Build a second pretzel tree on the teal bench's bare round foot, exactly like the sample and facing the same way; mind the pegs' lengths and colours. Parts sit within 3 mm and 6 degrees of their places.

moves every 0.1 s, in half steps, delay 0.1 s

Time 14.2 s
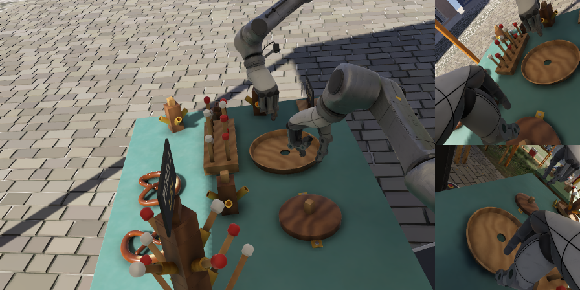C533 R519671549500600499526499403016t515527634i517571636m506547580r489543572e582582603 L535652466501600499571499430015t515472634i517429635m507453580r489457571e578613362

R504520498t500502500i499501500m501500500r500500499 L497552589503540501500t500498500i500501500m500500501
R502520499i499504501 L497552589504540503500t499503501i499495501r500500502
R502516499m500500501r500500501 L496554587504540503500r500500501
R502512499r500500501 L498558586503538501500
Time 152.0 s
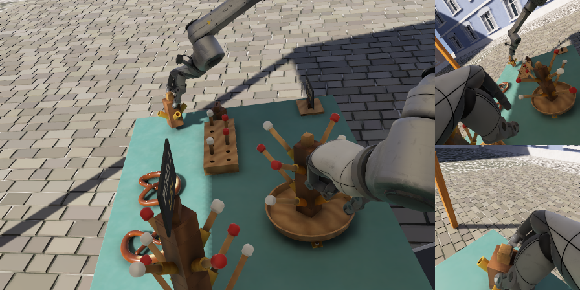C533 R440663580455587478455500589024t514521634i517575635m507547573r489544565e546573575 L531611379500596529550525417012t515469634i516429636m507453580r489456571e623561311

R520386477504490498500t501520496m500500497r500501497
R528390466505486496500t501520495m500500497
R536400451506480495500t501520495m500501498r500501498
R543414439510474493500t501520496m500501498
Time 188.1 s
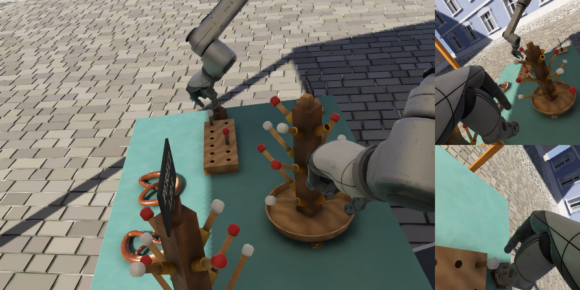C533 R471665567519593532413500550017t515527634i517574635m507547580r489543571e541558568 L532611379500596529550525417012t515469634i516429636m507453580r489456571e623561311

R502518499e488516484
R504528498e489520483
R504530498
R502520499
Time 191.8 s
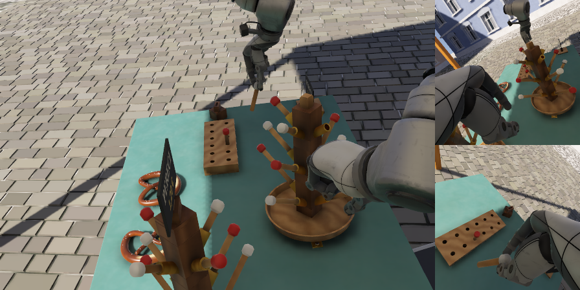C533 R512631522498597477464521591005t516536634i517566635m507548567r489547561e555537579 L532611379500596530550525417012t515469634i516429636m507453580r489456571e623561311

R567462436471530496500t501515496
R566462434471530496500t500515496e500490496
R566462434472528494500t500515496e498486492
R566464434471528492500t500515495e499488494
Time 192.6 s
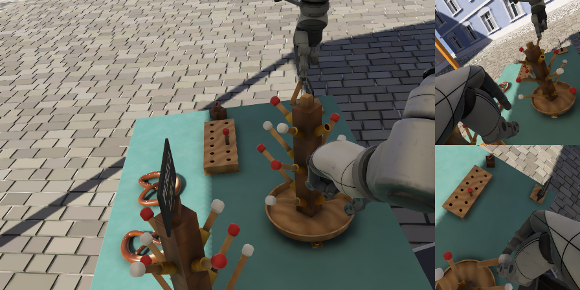C533 R538615494486582445504556583005t516536634i517566635m507548567r489547561e556533579 L532611378500596530550525417012t515469634i516429636m507453580r489456571e623561311

R558470432470522488500t500515495
R549478432471520487500t500514495
R534492441477514489500t500514495
R512506461486506494500t500515495
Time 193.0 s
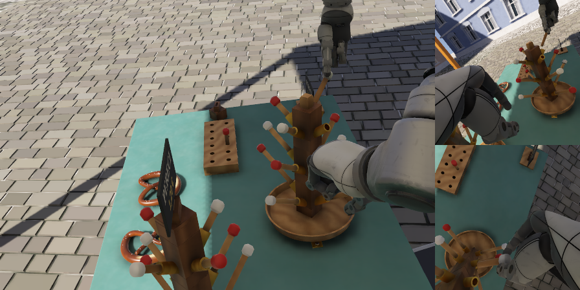C533 R549609479481571432521570568005t516536634i517566635m507548567r489547561e553532575 L532611378500596530550525417012t515469634i516429636m507453580r489456571e623561311

R498510479t500515496
Rt500515496e493500490
Rt500515496
R503498501t500515495
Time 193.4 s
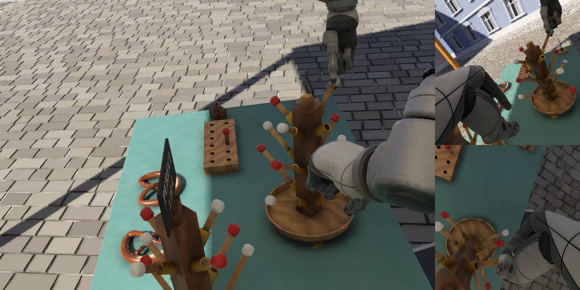C533 R550610474481567429525574563006t516535634i517566635m507548567r489547561e550533572 L532611378500596530550525417012t515469634i516429636m507453580r489456571e623561311

Rt500515495
Rt500515495
Rt500515495i502485495
R500500500t500514495
Rt500515495
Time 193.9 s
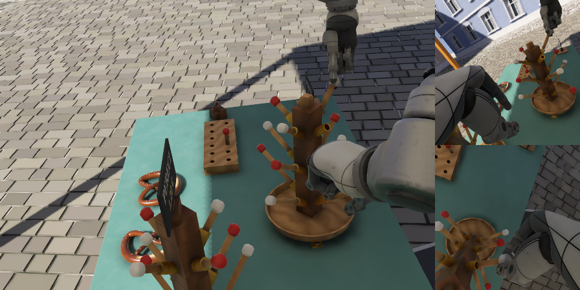C533 R550610473481567428524574563005t516536634i517566635m507548567r489547561e550533572 L532611378500596530550525417012t515469634i516429636m507453580r489456571e623561311

R502498499t500515495
Rt500515496
Rt500515496
Rt500515495
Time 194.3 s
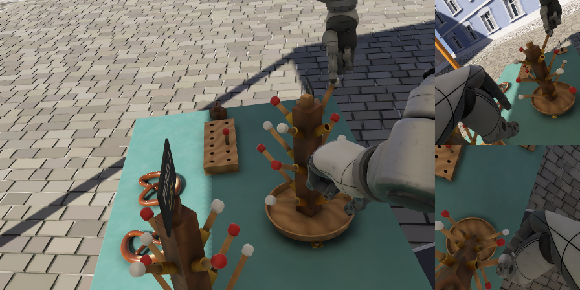C533 R550610473481567428524574563006t516535634i517566635m507548567r489547561e550533571 L532611378500596530550525417012t515469634i516429636m507453580r489456571e623561311

R502496499504502498500t500515495
R500494496506502495500t500515495
R499498494507502496500t500515496
R497502495t500515496
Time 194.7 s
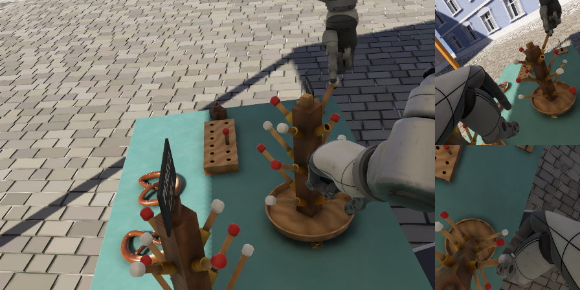C533 R550610473482569430526572564005t516536634i517566635m507548567r489547561e549532570 L532611378500596529550525417012t515469634i516429636m507453580r489456571e623561311

R496504497500500500500t500515495
R496504497t500515495
R498504496t500515495
R498504496t500515495
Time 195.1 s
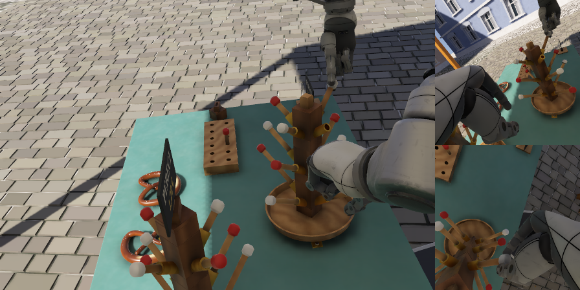C533 R549610472482570431527571565005t516536634i517566635m507548567r489547561e547533568 L532611378500596530550525417012t515469634i516429636m507453580r489456571e623561311

Rt500515495
Rt500515495
Rt500515495
Rt499515495
Rt499515495
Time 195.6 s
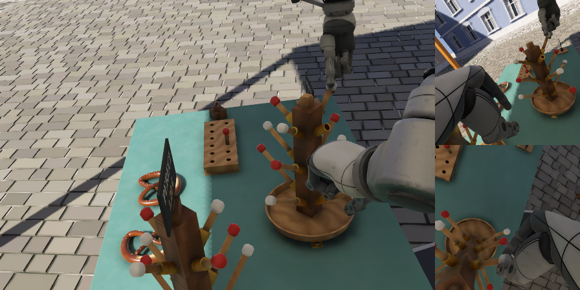C533 R548611471482570431527571565005t516536634i517566635m507548567r489547561e546533567 L532611378500596530550525417012t515469634i516429636m507453580r489456571e623561311

R501500502t499515495
R498504496t499515496
R491512491t499515496
R489518487498500501500t499515495
R490518489495500504500t499515495
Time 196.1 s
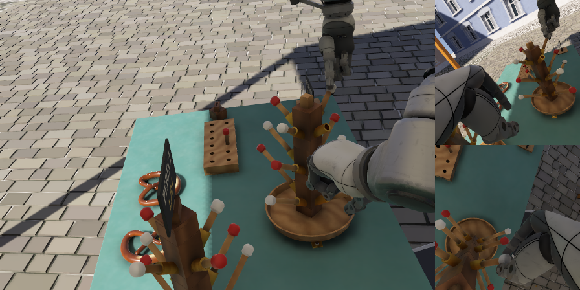C533 R547612470482570431527571565006t516535634i517566635m507548567r489547561e545534566 L532611378500596530550525417012t515469634i516429636m507453580r489456571e623561311

R495512494t499508498i501492498
R500504500497500504500t500500501i500499500
R500502500t500499500i500501500
Ri500501500
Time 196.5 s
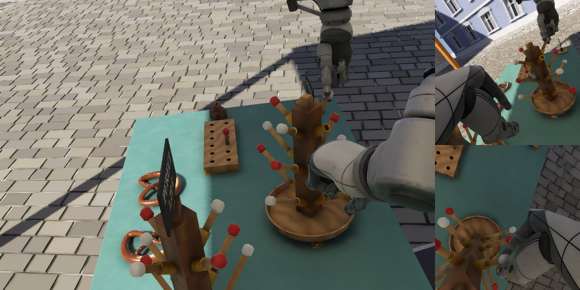C533 R546615469481568429525573564007t516534635i517566636m507548567r489547561e544535565 L532611379500596530550525417012t515469634i516429636m507453580r489456571e623561311

Rt500500499i500501499
Rt500499500i500501500
Rt499495500i499505500m500500501
Rt499493500i500508500m500500502r500498505
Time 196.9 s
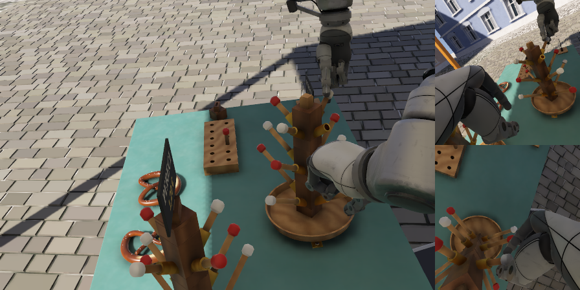C533 R545615468481568429525573563009t516533634i517568635m507548567r489547561e544536565 L532612378500596530550525417012t515469634i516429636m507453580r489456571e623561311

Ri500505500m500499507r500497507
Rt500498500m500497507r500497507
Rm500499508r500499505
Rm500500505r500500504
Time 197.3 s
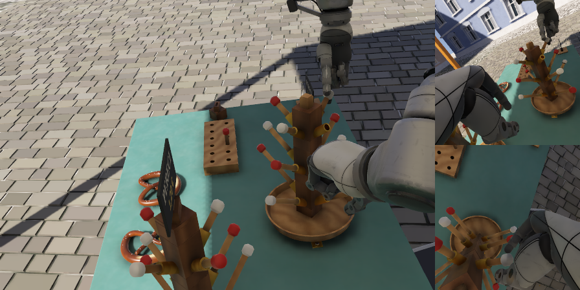C533 R545615468481568429525573563018t515526634i516575635m507547574r489543567e544536565 L532611378500596530550525417012t515469634i516429636m507453580r489456571e623561311

R508492507m500501504
R517482516
R514480533503504496500m500500502
R500488551506508490500
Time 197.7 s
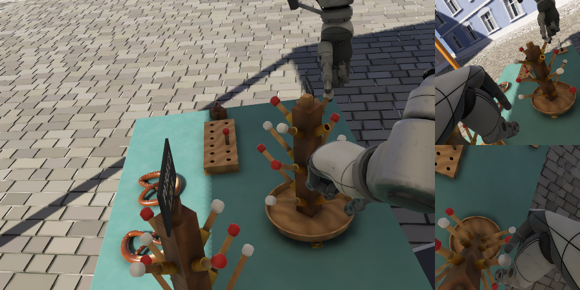C533 R547614470480568429525573563018t515527635i516575636m507547579r489543571e545535567 L532612378500596530550526417012t515469634i516429636m507453580r489456571e623561311

R477506562512512483500
R454526565516518479500e516514528
R438540564517522476500e505520515
R431546563520524477500e495522504
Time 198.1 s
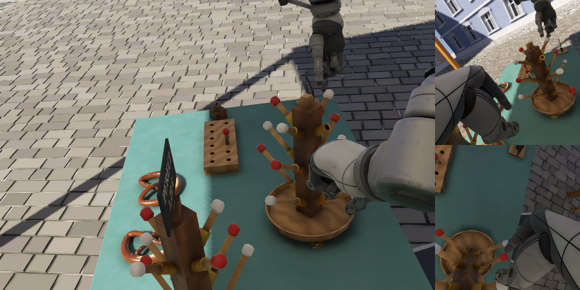C533 R543615481482575436538565566018t515527635i516575636m507546580r489543571e551536575 L532611379500596530550526417012t515469634i516429636m507453580r489456571e623561311

R431550563520524477500e488528497
R432550560521524479500e481526489
R432550560522526481500e478524482
R432550560523526482500
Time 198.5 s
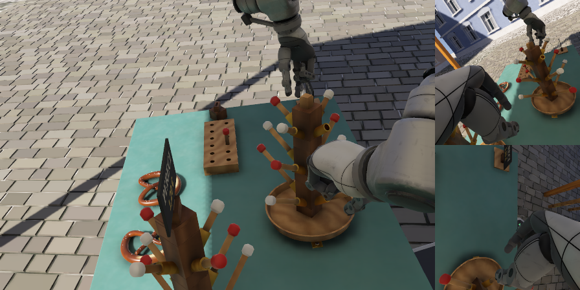C533 R528625495487585450559547565018t515527635i516575636m507546580r489543571e550541575 L532611378500596529550525417012t515469634i516429636m507453580r489456571e623561311

R430550561522526485500
R429550559522526485500
R432550560522528487500
R431550558522528487500
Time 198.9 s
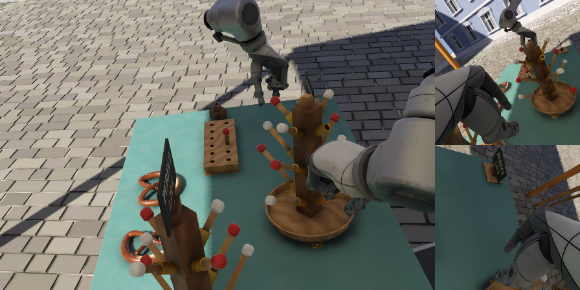C533 R514636509491593465576529558018t515527635i516575636m507546580r489543571e545547571 L532611378500596529550525417012t515469634i516429636m507453580r489456571e623561311

R431552558523528489500
R431552558524528490500
R430552557525528492500
R433554555523528493500
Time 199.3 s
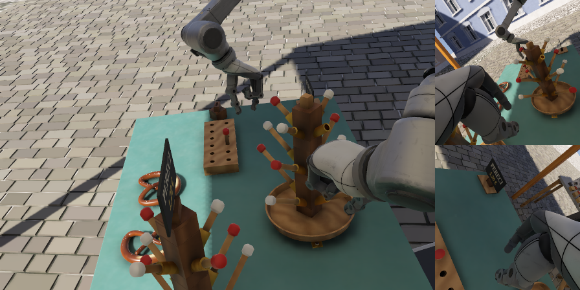C533 R501646520496598479587514547018t515527635i516575636m507546580r489543571e538556563 L532611379500596529550525417012t515469634i516429636m507453580r489456571e623561311

R440556550522524496500
R448558543519520497500
R463552529515514499500
R483540515510508502500
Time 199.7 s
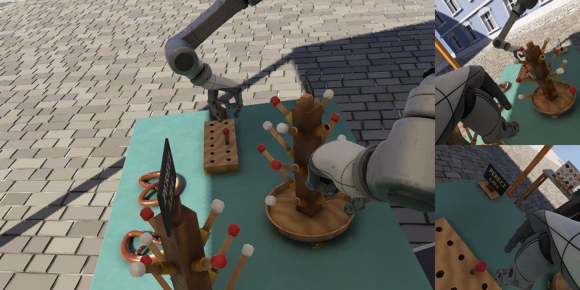C533 R486659533501600496596501529018t515527635i516575636m507546580r489543571e532570551 L532611379500596529550525417012t515469634i516429636m507453580r489456571e623561311

R497524504
hold
hold
R502498499
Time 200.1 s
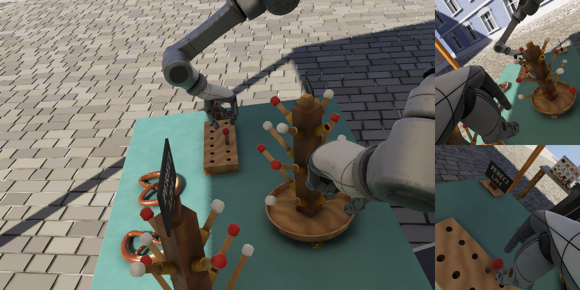C533 R484665536501600500597500525018t515527635i516575636m507546580r489543571e531577546 L532611379500596529550525417012t515469634i516429636m507453580r489456571e623561311

hold
R502506499
R503520501
R504528500
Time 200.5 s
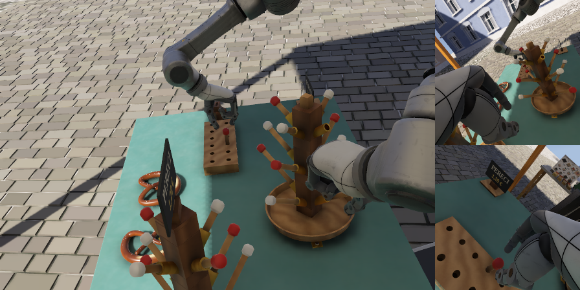C533 R484666535500600500597500526018t515527635i516575636m507546580r489543571e531577546 L532611378500596530550525417012t515469634i516429636m507453580r489456571e623561311

R504530500
R505522502
hold
hold
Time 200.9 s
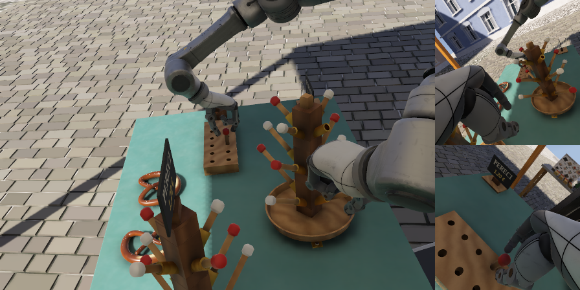C533 R484672535500600500597500526018t515527635i516575636m507546580r489543571e531582544 L532611378500596529550525417012t515469634i516429636m507453580r489456571e623561311

Rt501503500i500498500
Rt501506500i500495500
Rt501506500i500495500
Rt501505500i500494500
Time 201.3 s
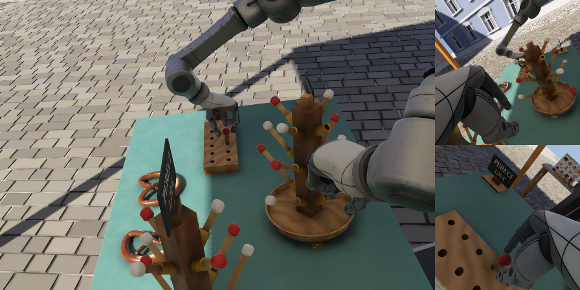C533 R484672535500600500597500526014t515530634i517573636m507546580r489543571e531582544 L532611378500596529550525417012t515469634i516429636m507453580r489456571e623561311

Rt501505500i500494500
Rt501505500i501494500
Rt500502499i500497499
Rt500507497i501492497m500500498r500500499
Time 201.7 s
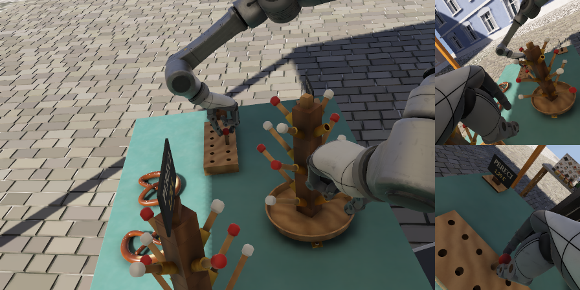C533 R484672535500600500597500526006t516534635i517567636m507547580r489543571e531582544 L532611378500596530550525417012t515469634i516429636m507453580r489456571e623561311

Rt501513495i502487495m500500496r500500497
Rt501515495i502486495
R503496501t501515496i502487496m500500496r500500497
R503482501t501514496m500500497r500500497
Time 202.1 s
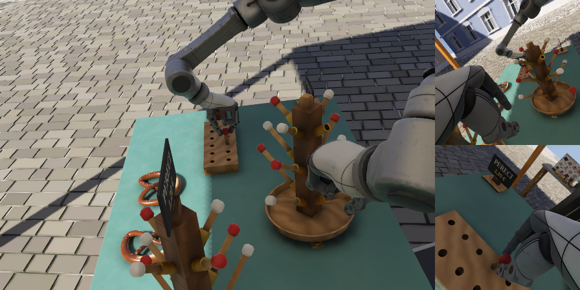C533 R484672535500600500597500526005t516535634i517566635m507547577r489544569e531582544 L532611378500596530550525417012t515469634i516429636m507453580r489456571e623561311

R502464499t501514496m500500497r500500497
R502446499t501514496m500500497r500501497
R504436500t501514496m500500497r500501497
R508422494500502500500t501514496m500500497r500501497e500446513
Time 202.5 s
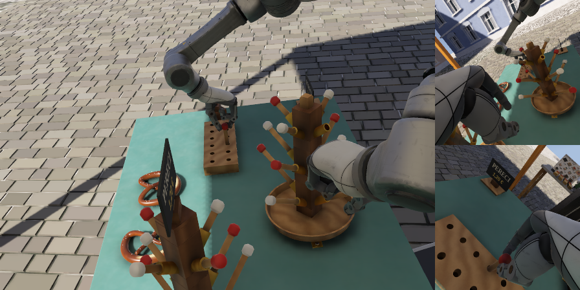C533 R484666535500600500597500526005t516535634i517566635m507547573r489544565e531577546 L532611379500596530550525417012t515469634i516429636m507453580r489456571e623561311

R513412489503504501500t501514496m500500497r500501497e500436513
R518402478504506503500t501514496m500501497
R526398467504510505500t501514496r500501498
R532396460505512506500t501513496r500501499
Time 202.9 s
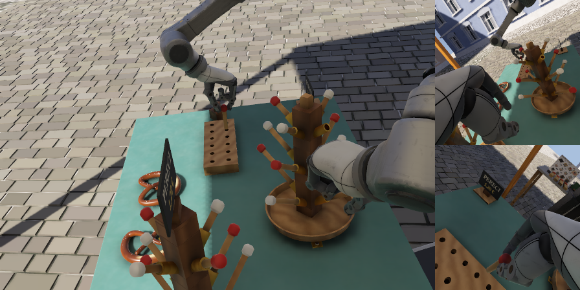C533 R486649533498600502597502524005t516536634i517566635m507547569r489545561e532562552 L532612379500596530550525417012t515469634i516429636m507453580r489456571e623561311

R534400456505512506500t501513496m500501499
R534404452505514506500t501513496
R535404449507514505500t501514496
R537406448508514507500t501514496e511442495
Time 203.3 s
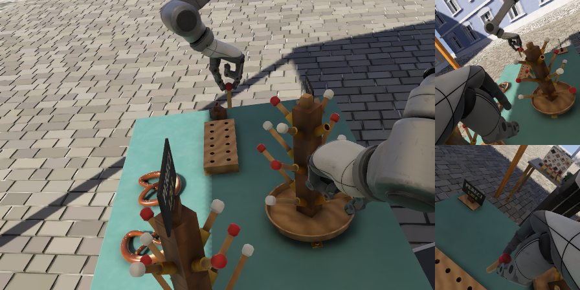C533 R492628524492599506599507515006t516536634i517566635m507549568r489546560e536548557 L532611379500596530550525417012t515469634i516429636m507453580r489456571e623561311

R539406448506514508500t501513496
R539406448506516508500t501513496
R539406448506516508500t500513496
R539408448504514509500t500513496
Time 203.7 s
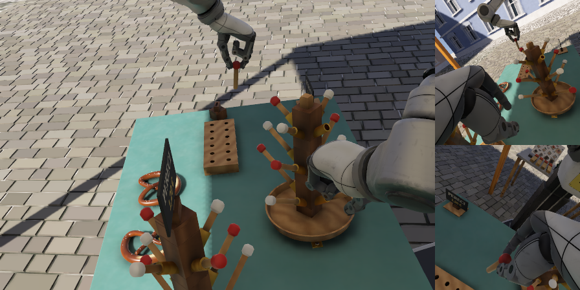C533 R499609514486598513599513506006t516536634i517566635m507549568r489546560e539536557 L532611378500596530550525417012t515469634i516429636m507453580r489456571e623561311

R541408447504514509500t500513496
R542410444505516511500t500514496
R544414440505516511500t500514496e508450471
R546420435506518513500t500513496
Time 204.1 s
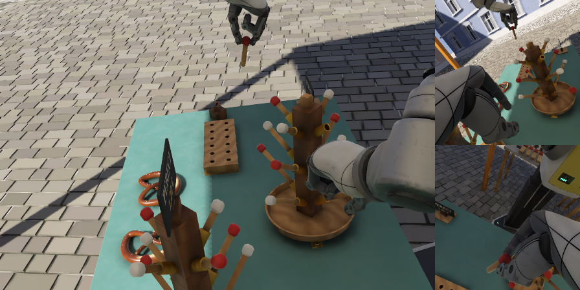C533 R505592504481597518598519498006t516536634i517566635m507549568r489546560e542526555 L532611378500596530550525417012t515469634i516429636m507453580r489456571e623561311

R549426432507518514500t500513496
R553436427506518517500t500513496
R558444423506520517500t500514496
R562460416505522520500t500514496
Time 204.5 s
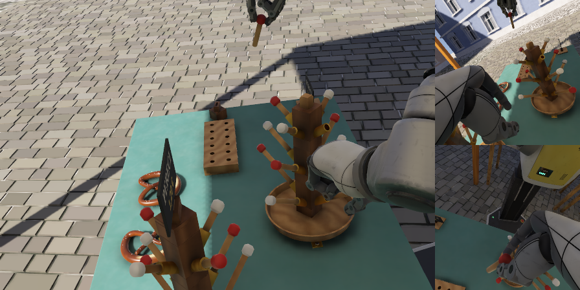C533 R515575488473593526594532486006t516536634i517566635m507549568r489546560e545515549 L532611378500596530550525417012t515469634i516429636m507453580r489456571e623561311

R564478413504522522500t500513496e507458437
R565500410504522522500t500513496e506462430
R566520412504522522500t500513496e502470423
R562540416502520521500t500514496e497480421
